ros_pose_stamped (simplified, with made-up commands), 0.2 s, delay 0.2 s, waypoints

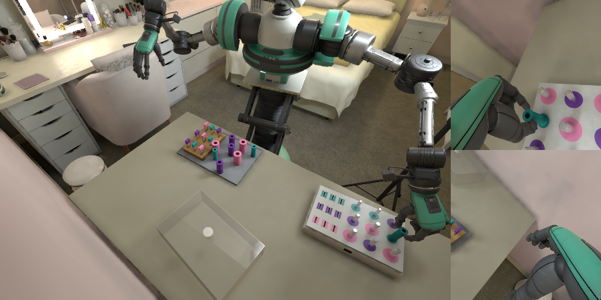R 382 -404 306, 0 0 -100, 100 0 0, 96, tips 15 -12 123, 21 106 124, 4 106 125, -13 107 122, -28 104 102. L 583 550 106, -1 -1 -100, -82 -57 1, 10, tips 15 -29 125, 15 -64 126, 6 -45 63, -10 -41 56, -22 -41 51. Base. Camera 1023 209 719, -62 -30 -73, -42 91 -2
right_pose: {position: {x: 0.3824, y: -0.4042, z: 0.3063}, orientation: {x: -0.707, y: -0.707, z: 0.000, w: 0.000}}
right_gripper: {position: 0.0960}
right_thumb: {thumb_x: 0.0149, thumb_y: -0.0120, thumb_z: 0.1231}
right_index: {index_x: 0.0211, index_y: 0.1056, index_z: 0.1242}
right_middle: {middle_x: 0.0039, middle_y: 0.1063, middle_z: 0.1253}
right_ring: {ring_x: -0.0125, ring_y: 0.1067, ring_z: 0.1216}
right_little: {little_x: -0.0281, little_y: 0.1044, little_z: 0.1022}
left_pose: {position: {x: 0.5826, y: 0.5503, z: 0.1062}, orientation: {x: 0.886, y: -0.464, z: -0.003, w: 0.007}}
left_gripper: {position: 0.0101}
left_thumb: {thumb_x: 0.0152, thumb_y: -0.0293, thumb_z: 0.1251}
left_index: {index_x: 0.0153, index_y: -0.0640, index_z: 0.1256}
left_middle: {middle_x: 0.0063, middle_y: -0.0447, middle_z: 0.0630}
left_ring: {ring_x: -0.0098, ring_y: -0.0412, ring_z: 0.0561}
left_little: {little_x: -0.0218, little_y: -0.0413, little_z: 0.0510}
base: {forward: 0.0000, left: 0.0000, turn_left: 0.000}

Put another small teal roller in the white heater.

right_pose: {position: {x: 0.3821, y: -0.4043, z: 0.3064}, orientation: {x: -0.707, y: -0.707, z: 0.000, w: 0.000}}
left_pose: {position: {x: 0.5667, y: 0.5052, z: 0.1356}, orientation: {x: 0.864, y: -0.503, z: -0.002, w: 0.006}}
left_gripper: {position: 0.0199}
left_thumb: {thumb_x: 0.0151, thumb_y: -0.0223, thumb_z: 0.1246}
left_index: {index_x: 0.0153, index_y: -0.0707, index_z: 0.1256}
left_middle: {middle_x: 0.0063, middle_y: -0.0437, middle_z: 0.0711}
left_ring: {ring_x: -0.0097, ring_y: -0.0404, ring_z: 0.0618}
left_little: {little_x: -0.0213, little_y: -0.0397, little_z: 0.0557}
base: {forward: -0.0002, left: 0.0004, turn_left: 0.000}
